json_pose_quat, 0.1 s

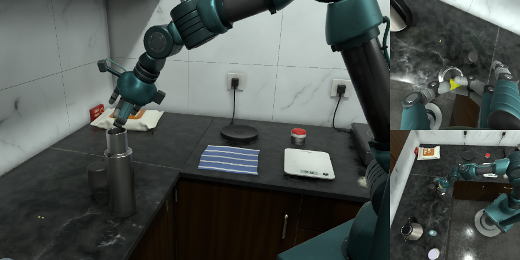R 528 434 285, 42 36 -83, 85 -48 22, 7, tips 0 -18 128, 35 78 145, 12 6 132, -12 8 131, -35 77 145. Camera -269 666 571, 81 -47 -36, -50 -87 1
{"arm": {"position": [0.528, 0.434, 0.285], "rotation": [0.044, -0.813, -0.506, -0.286], "gripper": 0.007, "thumb": [0.000, -0.018, 0.128], "index": [0.035, 0.078, 0.145], "middle": [0.012, 0.006, 0.132], "ring": [-0.012, 0.008, 0.131], "little": [-0.035, 0.077, 0.145]}}

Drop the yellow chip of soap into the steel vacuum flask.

{"arm": {"position": [0.535, 0.440, 0.272], "rotation": [0.046, -0.812, -0.505, -0.290], "gripper": 0.000, "thumb": [0.000, -0.011, 0.126], "index": [0.035, 0.079, 0.145], "middle": [0.012, 0.000, 0.128], "ring": [-0.012, 0.004, 0.129], "little": [-0.035, 0.077, 0.146]}}
